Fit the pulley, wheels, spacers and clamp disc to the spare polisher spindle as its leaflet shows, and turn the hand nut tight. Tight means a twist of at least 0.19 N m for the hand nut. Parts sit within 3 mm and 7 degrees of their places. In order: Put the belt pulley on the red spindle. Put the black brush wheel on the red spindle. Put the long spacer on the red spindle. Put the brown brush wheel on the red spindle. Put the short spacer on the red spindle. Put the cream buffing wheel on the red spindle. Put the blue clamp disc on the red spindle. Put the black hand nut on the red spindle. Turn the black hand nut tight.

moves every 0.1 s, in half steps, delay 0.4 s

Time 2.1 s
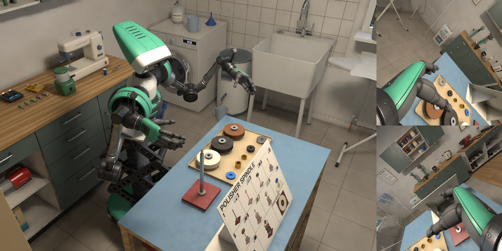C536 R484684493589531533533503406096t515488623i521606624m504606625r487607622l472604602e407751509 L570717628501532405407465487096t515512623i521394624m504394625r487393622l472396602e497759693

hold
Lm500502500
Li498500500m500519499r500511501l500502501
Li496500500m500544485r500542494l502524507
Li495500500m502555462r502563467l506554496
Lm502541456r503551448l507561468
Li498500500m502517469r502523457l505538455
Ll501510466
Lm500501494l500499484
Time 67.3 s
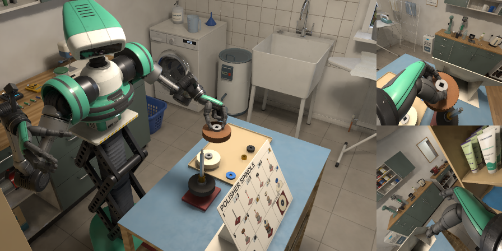C536 R408643419595531497496503400096t515488623i521606624m504606625r487607622l472604602e352712461 L523693508506570428400501493021t516479624i515432625m506455563r490457556l478458551e489713608

L457498451e497496454
L463500459e497496462
L471500469498500500500e497498470
L476502476e494500476
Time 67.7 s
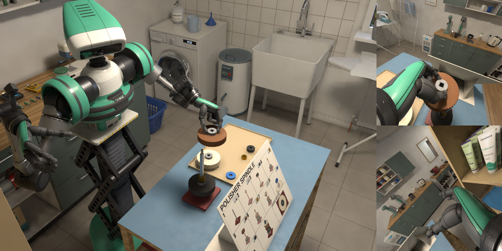C536 R408644419595531497496503400096t515488623i521606624m504606625r487607622l472604602e352712461 L516693500505569428400500493021t516479624i515432625m506455563r490457556l478458551e488714599

L486506484
L492510492
L498512498
hold
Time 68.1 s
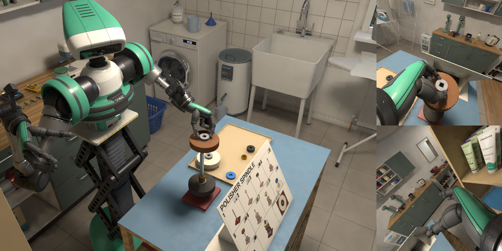C536 R408644419595531497496503400096t515488623i521606624m504606625r487607622l472604602e352712461 L509693493505568427400500493021t516479624i515432625m506455563r490457556l478458551e487714593

hold
hold
hold
L500502500500498500500
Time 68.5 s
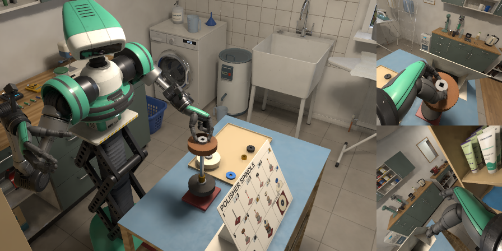C536 R408644419595531497496503400096t515488623i521606624m504606625r487607622l472604602e352712461 L508695492505568427400500493021t516479624i515432625m506455563r490457556l478458551e487714593

L500506500
L500510500
L500510502502500500500
L500510502
L500510502
L500510500
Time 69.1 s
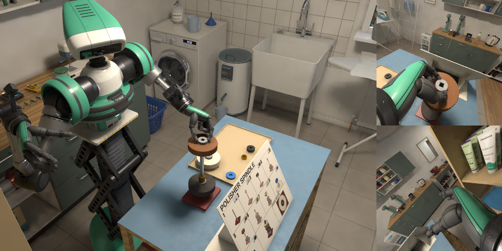C536 R408644419595531497496503400096t515488623i521606624m504606625r487607622l472604602e352712461 L508696491506568427400500492021t516479624i515432625m506455563r490457556l478458551e486715593

L500510500
L500510500
L500510500t501482496
L500510500
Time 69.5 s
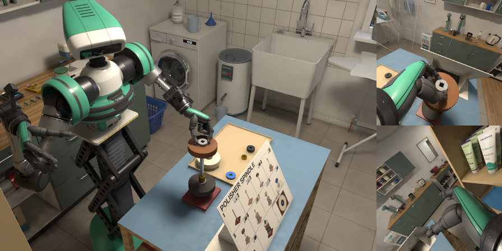C536 R408644419595531497496503400096t515488623i521606624m504606625r487607622l472604602e352712461 L508698492506569428400500492021t516479624i515432625m506455563r490457556l478458551e486716594

L500510502
L500510502
L500510500
L502506500
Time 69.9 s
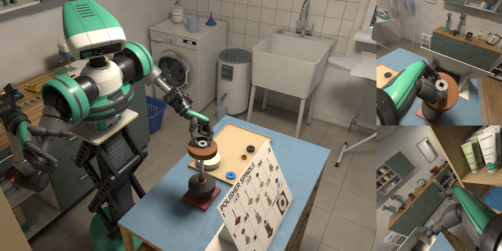C536 R408644419595531497496503400096t515488623i521606624m504606625r487607622l472604602e352712461 L508700492506569428400500492021t516479624i515432625m506455563r490457556l478458551e485717595

hold
hold
L500520500
L500542500
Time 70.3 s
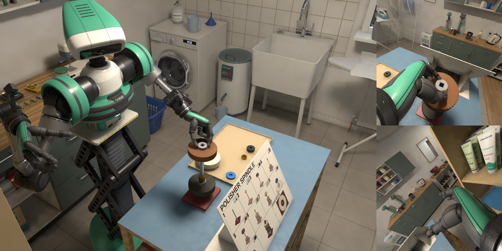C536 R408644419595531497496503400096t515488623i521606624m504606625r487607622l472604602e352712461 L508702492506569428400500492021t516479624i515432625m506455563r490457556l478458551e485717595

L502566500e487518530
L502572500e485518532
L504576500e483518532
L504572500e482518526
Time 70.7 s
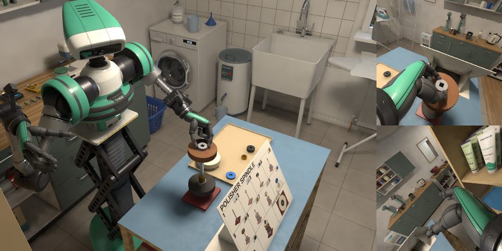C536 R408643419595531497496503400096t515488623i521606624m504606625r487607622l472604602e352712461 L508705492505569428400500492021t516479624i515432625m506455563r490457556l478458551e483719597

L504562500e484516522
L502552500e488512516
L502538500
L504528500
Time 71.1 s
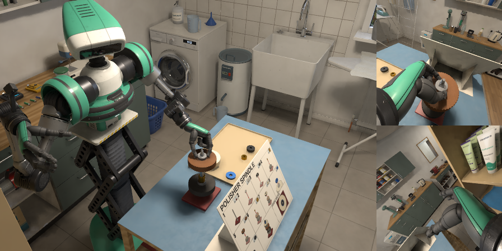C536 R408643419595531497496503400096t515488623i521606624m504606625r487607622l472604602e352712461 L508719492505569428400500492021t515480624i515433625m506455563r490457556l478458551e480722603

L504522500
L502516500
L502510498
hold
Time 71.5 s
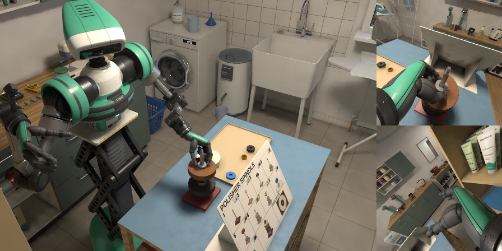C536 R408643419595531497496503400096t515488623i521606624m504606625r487607622l472604602e352712460 L508729492505569428400500492021t515480624i515433625m506455563r490457556l478458551e478724606

hold
Lt500480496i502515496
hold
L502500500500500500500
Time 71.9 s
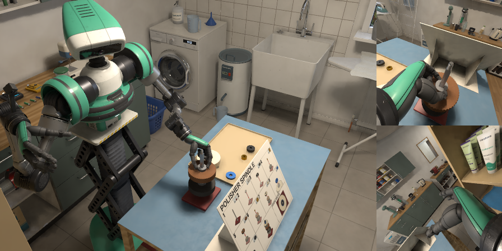C536 R408643419595531497496503400096t515488623i521606624m504606625r487607622l472604602e352712460 L508731492506569427400500492021t516480625i515433625m506455563r490457556l478458551e478725606

hold
hold
hold
L502500500
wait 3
Lt501486497i502511497
Lt500496499i500503499
Lt500501500i500499500
Lt500501500i500499500
L500500500t500501500i500498500
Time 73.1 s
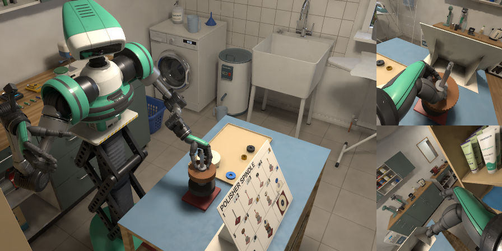C536 R408643419595531497496503400096t515488623i521606624m504606625r487607622l472604602e352712460 L508731492505568427400500492024t515482625i515432625m506455563r490457556l478458551e478725606

Lt500501500i500497500
Lt500505500i500492500m500501502r500501502l500501501
Lt500506500i500491500m500501506r500502504l501502503
Lt499506499m500502507r500503505l501502506
Lm500501507r500501506l500501504
L500498504m500500506
L498494520t500499500r500499503l500500502
L499490540500498500500t500497500r500500502
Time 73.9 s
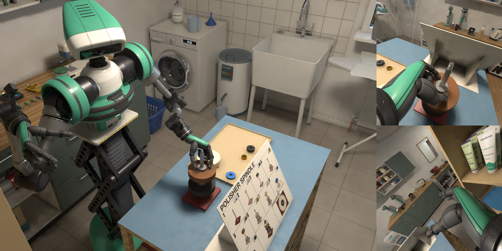C536 R408644419595531497496503400096t515488623i521606624m504606625r487607622l472604602e352712460 L508731492506569427400500492033t516487625i515423625m506456566r490459559l478460553e478725606

L501486566500496500500t500496501m500500501r500500502
L505486580500492500500l501500501
L513496584502480500500r500501501e495494562
L523508580502468502500l500500501
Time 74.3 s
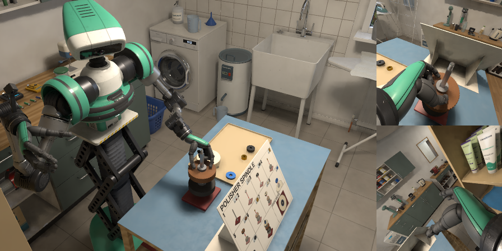C536 R408644419595531497496503400096t515488623i521606624m504606625r487607622l472604602e352712460 L508730494506569427400500492035t515489624i515421625m506457573r490459564l478460557e477725610

L531516577502462502500l500501501
L535520575502460502500
L535522575502460500500e486502528
L535522575502460500500
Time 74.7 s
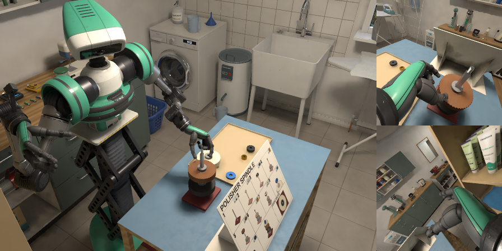C536 R408643419595531497496503400096t515488623i521606624m504606625r487607622l472604602e352712461 L510729510512569429402500483032t515486625i515421625m506457574r490460566l479460558e476724621

L539526569502460500500
L543530563502460502500
L547536553502460502500
L549540547502460502500e494508488
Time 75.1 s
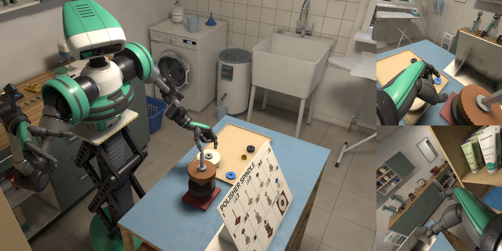C536 R408644419595531497496503400096t515488623i521606624m504606625r487607622l472604602e352712460 L516732523527570434408499461032t515486625i515421625m506457574r490460566l478461559e473725626

L553546539502460500500e498508478
L557548533502460500500
L559550529502460502500
L560552527502462502500
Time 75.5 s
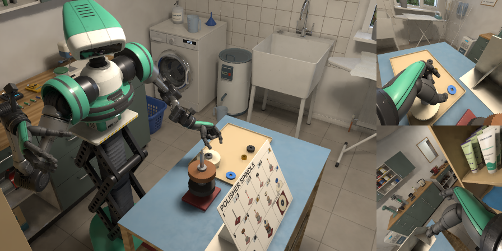C536 R408643419595531497496503400096t515488623i521606624m504606625r487607622l472604602e352712460 L527739537545571446424498435032t515486625i515421625m506457574r490460566l478461559e470726627

L562552527502462500500
L562552527502462500500
L558550525502462502500
L554546523500464502500e517494446
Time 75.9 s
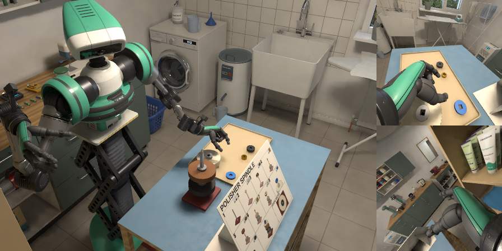C536 R408643419595531497496503400096t515488623i521606624m504606625r487607622l472604602e352712460 L537748544556572459442499419032t515486625i515421625m506457574r490460566l478461559e470728622

L546538519500470502500
L536528515500478500500
L518516508
L506504502500496500500
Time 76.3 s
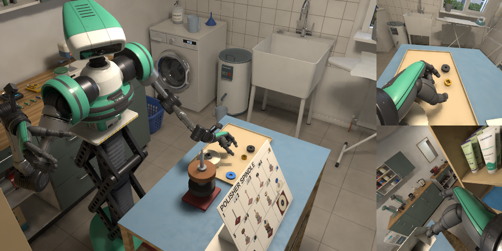C536 R408644419595531497496503400096t515488623i521606624m504606625r487607622l472604602e352712460 L549758550564573476464500407032t515486625i515421625m506457574r490460566l478461559e471729612

hold
hold
hold
L502502500t500495500i500505500
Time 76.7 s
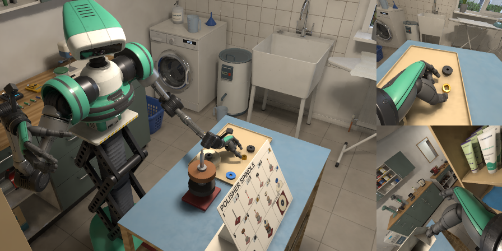C536 R408644419595531497496503400096t515488623i521606624m504606625r487607622l472604602e352712460 L557765553567573486480500402032t515486625i515421625m506457574r490460566l478461559e473728605

L504504498
L508506498t500499500i500501500
L508506496t500495499i500505500m500500499
L508506496t500500499i499500500m500500501
L508506496t500493499i500506499m500500499r500500499
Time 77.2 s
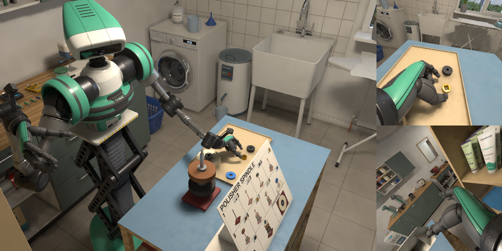C536 R408644419595531497496503400096t515488623i521606624m504606625r487607622l472604602e352712460 L557765553567573486480500402031t515485625i515422625m506457574r490460566l478461559e473728604

L508506496500502500500t500501500i500499500m500500501r500499500
L508508496
L506508498t500502501r500500501
L506508498
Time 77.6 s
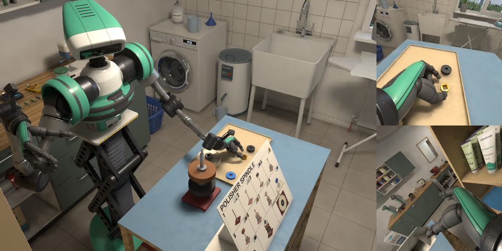C536 R408644419595531497496503400096t515488623i521606624m504606625r487607622l472604602e352712460 L559766552567573486480500402024t515480624i515427625m506457574r490460566l478461559e474727602

L504508498
L504508498
L504510500
L502510500
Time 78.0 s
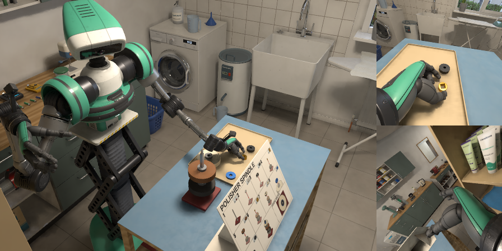C536 R408644419595531497496503400096t515488623i521606624m504606625r487607622l472604602e352712460 L560768552566573486479500402024t515480624i515426625m506457575r490460566l478461559e474727601

L500510500
L500512500
L500498500
Lt498501499i499500500
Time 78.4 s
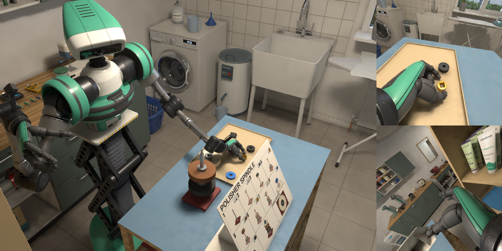C536 R408644419595531497496503400096t515488623i521606624m504606625r487607622l472604602e352712460 L561770551567573486479500402024t515480625i515426625m506457575r490460566l478461559e474727600

hold
hold
L500500500
hold
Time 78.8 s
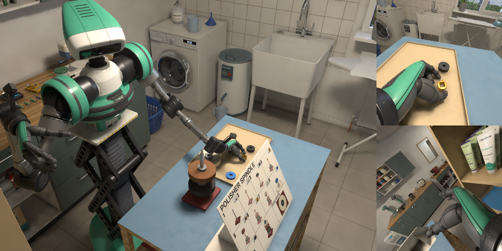C536 R407644419595531497496503400096t515488623i521606624m504606625r487607622l472604602e352712460 L561770551567573486479500402024t516480625i516426625m506457575r490460566l478461559e474727600

Lt500496500i500505500
hold
hold
Lt500497500i500505500
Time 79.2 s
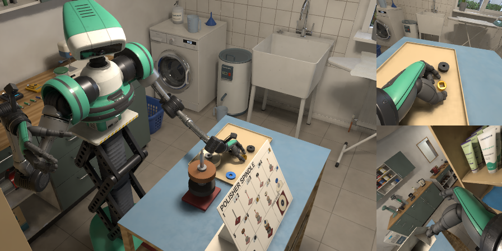C536 R408644419595531497496503400096t515488623i521606624m504606625r487607622l472604602e352712460 L561770551567573486479500402024t515480624i515426625m506457575r490460566l478461559e474727600

hold
Lt500497500i500505500
Lt500497500i500505500
Lt500497500i500505500
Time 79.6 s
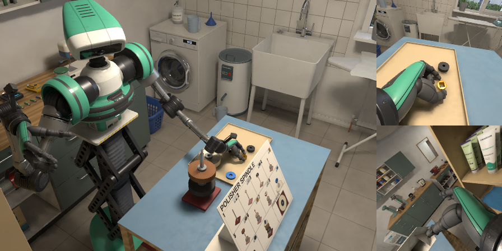C536 R408643419595531497496503400096t515488623i521606624m504606625r487607622l472604602e352712460 L561770551567573486479500402019t515477624i515430625m506457575r490460566l478461559e474727600

Li500504499m500500499
Lt500491498i501510497m500500497r500500497l501499498
Lt501486496i502514495
Lt500491498i501508498m500500497r500500497l501500497
L500490500t500493499i501505499m500500497r500500497l500500498
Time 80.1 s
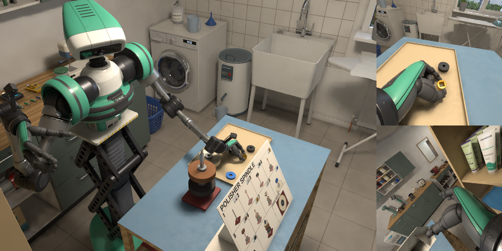C536 R408643419595531497496503400096t515488623i521606624m504606625r487607622l472604602e352712460 L561770551567573486479500402014t515475624i515435626m506457575r490460566l478461559e474727600

L500474500m500500497r500500497l500500498
L498450498500502498500i501506498m500500497r500500497l500500498
L494432494500504498500m500500497r500500497l501499498
L486428486500512500500
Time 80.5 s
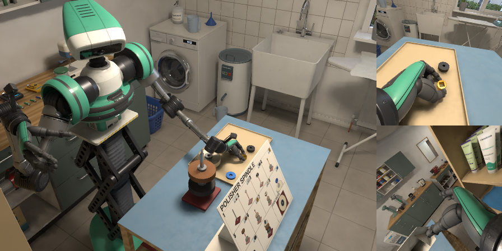C536 R408644419595531497496503400096t515488623i521606624m504606625r487607622l472604602e352712460 L561770551566573486479500402013t515474624i515436625m506457571r490460563l479461557e474727600

L480438476502526500500t501492498i501508498m500500497r500499498l500499498
L477450470502536500500t501490497i501510497m500500497r500499498l500500498e503498542
L473456464500542500500t501488497i501511497l500499498
L473456462500542500500t501487497i502513496m500499498r500499498
